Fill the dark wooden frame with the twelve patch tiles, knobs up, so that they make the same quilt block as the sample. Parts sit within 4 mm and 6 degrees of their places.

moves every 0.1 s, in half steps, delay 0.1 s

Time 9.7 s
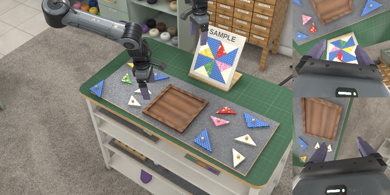C544 R481740507511599498479500402094e405647521 L539731578496600492465506594094e525705666

hold
B500497502
B498491507
B497482514
B496473521
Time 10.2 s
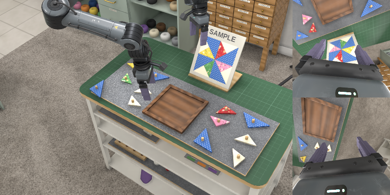C544 R481740506512599498480500402094e404647519 L539731578496600492464506593094e523705666

B495464527
B493456533
B492449539
B492444543
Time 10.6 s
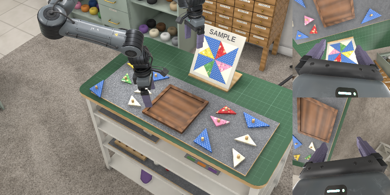C544 R481740495512599499489500401094e404647504 L532731572497600491456507589094e511705659

B492440546
B492436549
B492434551
B491433551
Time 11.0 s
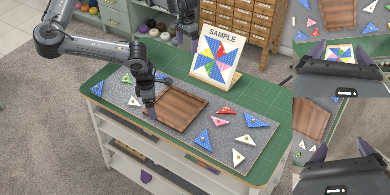C544 R485741478512599501504500400094e407647476 L524731561498600491443507582094e490705645

B491433551
B492434550
B492437548
B492442545
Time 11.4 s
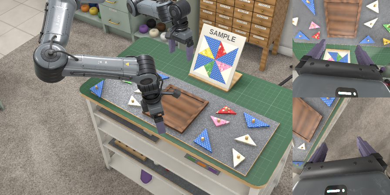C544 R491740460511599502519500402094e414647446 L516731549500600490431507572094e470705626

B493447541
B494452537
B494459531
B495468525
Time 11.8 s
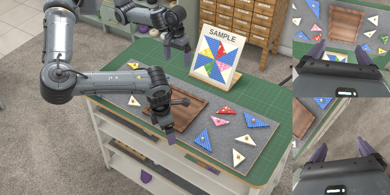C544 R498740447511599504531500405094e424647423 L512731538501600490423507563094e456705609

B496476519
B497485512
hold
hold
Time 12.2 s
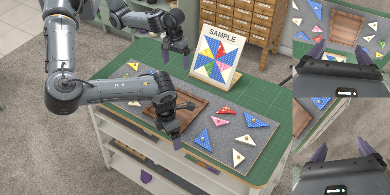C544 R501740442511599504536500407094e430647412 L511731534501600491420507559094e450705600

hold
hold
hold
hold
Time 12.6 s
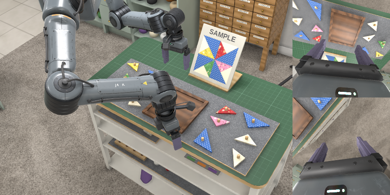C544 R501740443511599504536500407094e430647412 L511731534501600491420507559094e450705600

hold
R508504510501502494460 L496502505499516497460
R519510522504502486460 L490506508497534492460
R525514536507502479460 L483510514494548489460
R531516543507504475460 L478512519495560487500
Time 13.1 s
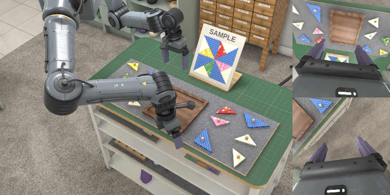C544 R503741445516599505535499406090e429648412 L510731535503599489428509569094e448706601

R537516550507504470460 L477514520495570482460
R541514554509504467469 L477514520497574479465
R540512556511504466500 L475512521497576477500
R539510553511506466500 L475512521499576478500
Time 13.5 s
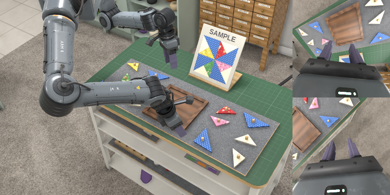C544 R511745455537592510532498405033e426650413 L505734539509598483473519594046e436709605

R539506555511506466500 L476512520500574476500
R537502554511504466500 L477512520501574474500
R535500553511504466500 L477512522502574472500
R532500550511504466500 L475512521503574470500
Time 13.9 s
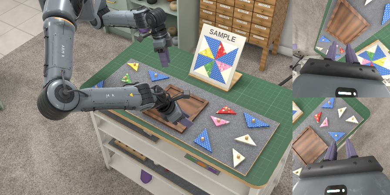C544 R519746467559579516528498404030e423657415 L500737544515596475533519593031e422709610

R527500546511504467500 L475510521505572469500
R523498541508504473500 L475510521506572468500
R517496530507502479500 L477510522509572467500
R511496520505500485500 L477510522509570467500
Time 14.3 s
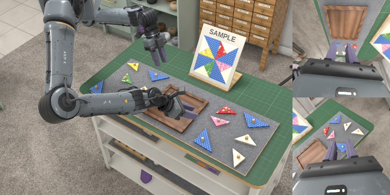C544 R525746478576563519525500403030e420668420 L494739549521592468580502560031e410707615

R507498510 L477508522510568465500
L473508521510568463500e523492614
L477508522511566461500e557482649
L477508522512564464500e572466654
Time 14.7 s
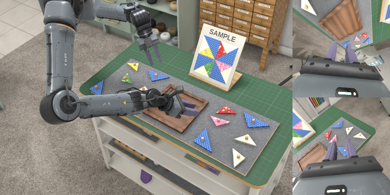C544 R527746480580557520525500403030e419671422 L488741553528588462596474510031e409705632

L475508521513564462500e573452639
L475508521514564460500e559444617
L471508524516564457500e537446592
L473508525516564455500e518450570
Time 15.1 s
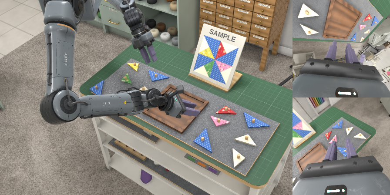C544 R527746480580557520525500403030e419671422 L483742558533584456577449461031e424695662

L474506523519562454500
L474504523519562454500
L474506523520560452500
L475506526521558450500
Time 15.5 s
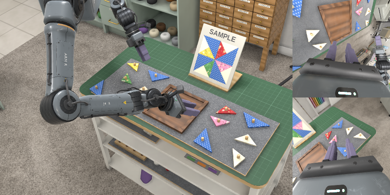C544 R527746480580557520525500403030e419671422 L477744564538578450529438427031e427685675

L471506524523556449500
L474506523524556447500
L474506523524556447500
L473504525526554448500
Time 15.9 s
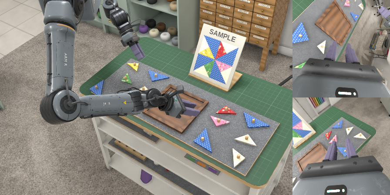C544 R527746480580557520525500403030e419671422 L471745569544571444471452417031e425678682

L474502523525548450500
L476502520522542453500
L482502516518532462500
L488502512514522474500
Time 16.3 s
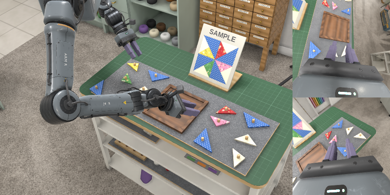C544 R527746480580557520525500403030e419671422 L466746574548564440430486430031e424672686

L495500506507512485500
hold
L500502500
hold
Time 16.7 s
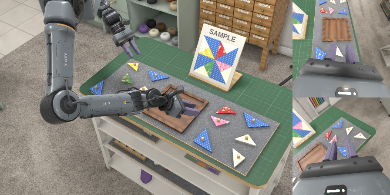C544 R527746480580557520525500403030e419671422 L464746576550561438422500438031e423671687

hold
R500506500e499508502 L500506500e500506500
R500516500e499518502 L500516500e500516500
R500528500e500530500 L500528500e500530500
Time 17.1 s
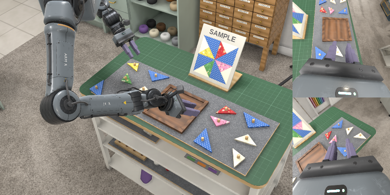C544 R527746480580557520525500403030e419671423 L464747576549561438422500437031e423671687

R500540500e500540500 L500540500e500540500
R500550500e501546503 L500550500e499546497
R500550500e500546504 L500550500e499544497
R500544500e499542502 L500544500e499542497
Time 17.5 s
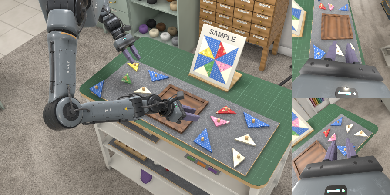C544 R527755480580557520525500403030e419680423 L464755576549561438422500437031e423680687

R500540500e500540500 L500540500e500540500
R500540500e500540500 L500540500e500540500
R500538500e500538500 L500536500e500538500
R500538500e500538500 L500536500e500538500
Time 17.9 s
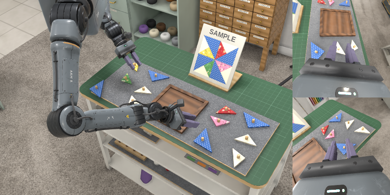C544 R527765480580557520525500403030e419689423 L464765576549561438422500437031e423689687

R500538500e500538500 L500538500e500540500
R500538500e500540500 L500540500e500540500
R500538500e501538498 L500538500e500540500
R498540499e500540500 L500540500e500542500
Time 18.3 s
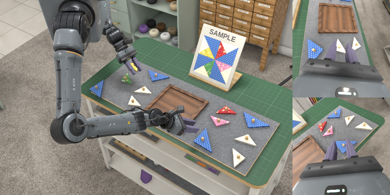C544 R527773480580557520525500403030e419698423 L464774576549561438422500437031e423698687

R500540500e500542500 L500540500e500542500
R500540500e500542500 L498540499e500542500
R500534500e501538498 L500534500e501538503
R500524500e500528496 L500524500e501530503
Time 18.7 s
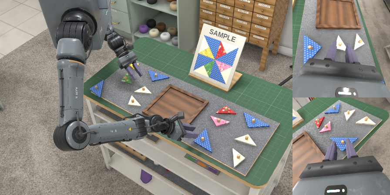C544 R527782480580557520525500403030e419707423 L464783576549561438422500437031e423707687

R500510500e502514496
Re500502500
hold
hold
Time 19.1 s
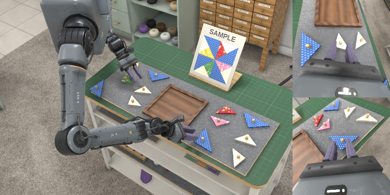C544 R527785480580557520525500403030e419710422 L464785576549561438422500437031e423711687

hold
L509510489502500501496
L516518479
L521522472
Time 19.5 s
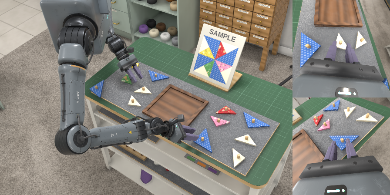C544 R527785480580557520525500403030e419710423 L464786575549562439422500437031e423712686

L521524474
L518524480
L514522484
L509516489
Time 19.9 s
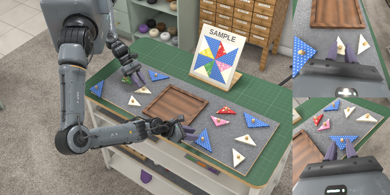C544 R527785480580557520525500403030e419710423 L469791570549562439422500437027e424718681

L505512494
hold
L500502500
L500502500500500500474
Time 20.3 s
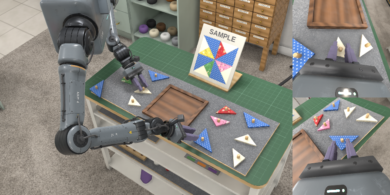C544 R527785480580557520525500403030e419710423 L470794568549562439422500437027e424721679

hold
L500500500
hold
hold
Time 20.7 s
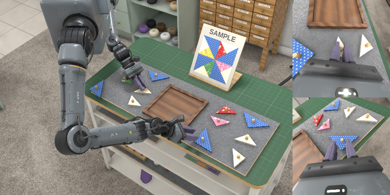C544 R527785480580557520525500403030e419710423 L470794568549562439422500437012e424721679

hold
hold
hold
L500480500
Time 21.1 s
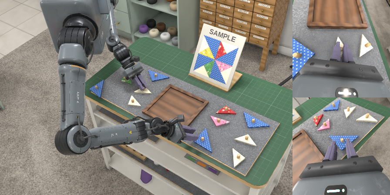C544 R527785480580557520525500403030e419710423 L470794568549562439422500437012e424721679

L501458498500502500500
L506442487500504500500
L514436469500510500500
L525450437500518500500
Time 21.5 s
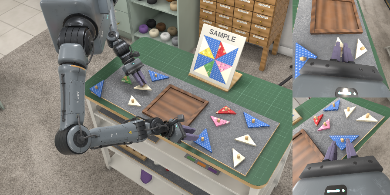C544 R527786480580557520525500403030e419710423 L471784566548562438421500439012e425719681

L534470412500524500500
L538486403500528500500
L538496403500530500500
L539506406500530500500
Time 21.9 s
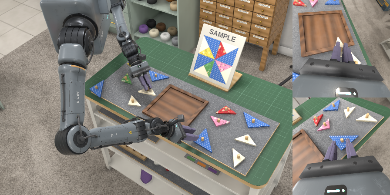C544 R527785480580557520525500403030e419711423 L478779547536562430411501455012e435727674

L538514407499530502500
L530526419499524502500
L523536440502518501500
L511540467502512501500
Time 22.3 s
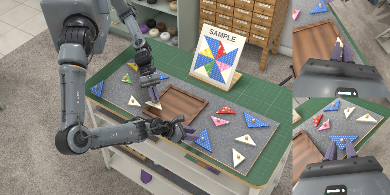C544 R527785480580557520525500403030e419711423 L486783528521562424404500473012e451735658

L502536490
L499522502
L499508502
hold
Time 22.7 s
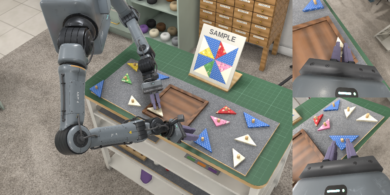C544 R527786480580557520525500403030e419710423 L487789526518562424403500477012e454737653

hold
L499504502500502500500
L499510502500504500500
L502512501
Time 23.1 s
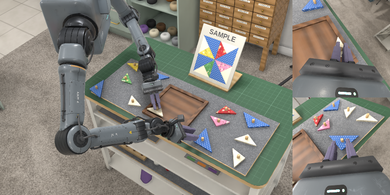C544 R527785480580557520525500403030e419710423 L487789526518562424403500478012e454737653

L500512500
L496508498
L495506496
L497504497
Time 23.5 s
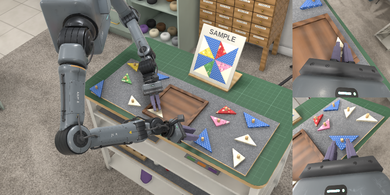C544 R527785480580557520525500403030e419710423 L486792525517562424402500478012e454737652

L498504499
hold
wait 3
L498502499500500500512
hold
